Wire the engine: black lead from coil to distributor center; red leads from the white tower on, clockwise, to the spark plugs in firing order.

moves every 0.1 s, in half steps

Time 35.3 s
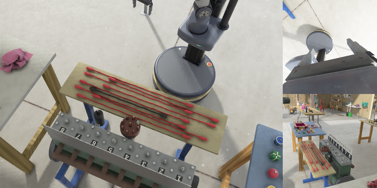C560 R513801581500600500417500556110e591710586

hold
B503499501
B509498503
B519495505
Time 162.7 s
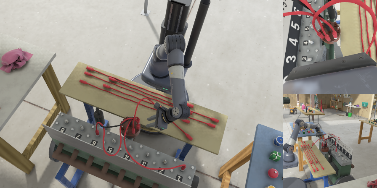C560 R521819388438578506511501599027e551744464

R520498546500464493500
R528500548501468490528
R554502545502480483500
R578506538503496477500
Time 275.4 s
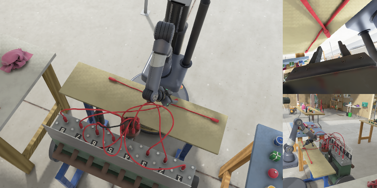C560 R564840438568567531459500591055e538739475

R512530509502484499500
R513548511502484499500
R509550508500490500500
R503540505
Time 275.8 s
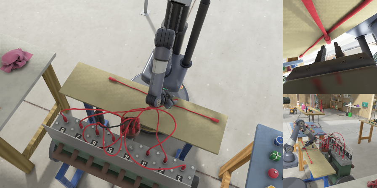C560 R566849440564566539449499586030e538743467

R499528503
R501518502
hold
hold
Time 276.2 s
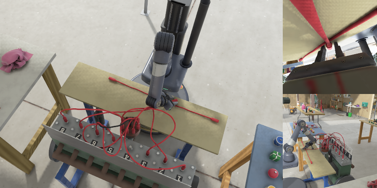C560 R567853440564566539449499586030e538745464

R498500501500500500470
hold
hold
hold
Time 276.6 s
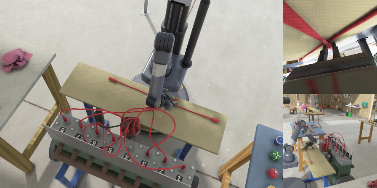C560 R567853440564566539449500586017e538745464

hold
hold
hold
hold
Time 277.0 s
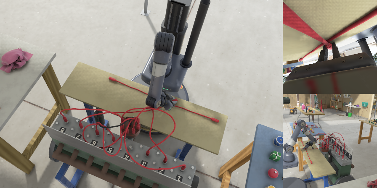C560 R567853440564566539449500586017e538745464

R499484503
R497468502498498501500
R488454495493494508500
R477446488490488515500
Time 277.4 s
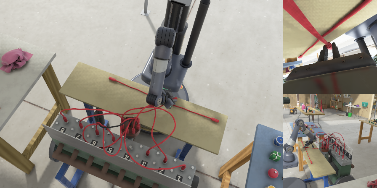C560 R565846439560570539446500584017e539742469

R465448483485484522500
R457454481482482524500
R450454478480482525500
R448452479480482525500
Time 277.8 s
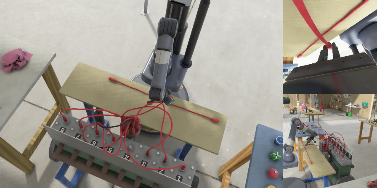C560 R557837435544583536437500578017e542737480

R447448477478480526500
R446448476477480525500
R446454476476480523500
R447460477476480523500
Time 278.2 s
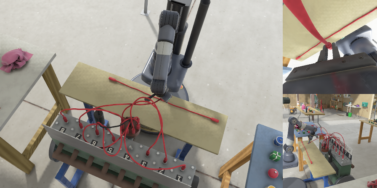C560 R544825430520595524425500566017e544734490

R447472477475482521500
R446482476474482520500
R444492475474482520500
R444496475473480521500
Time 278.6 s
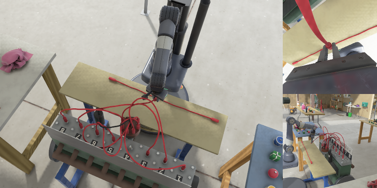C560 R532822424504600506417499555017e544733497

R444500475473480521500
R444500475472482519500
R445500474471482517500
R445498474471482514500
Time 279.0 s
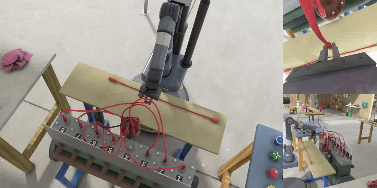C560 R522822419492599488410498545017e545732502

R443498473471480514500
R444500475469480514500
R445500474468480512500
R445500474468480509500
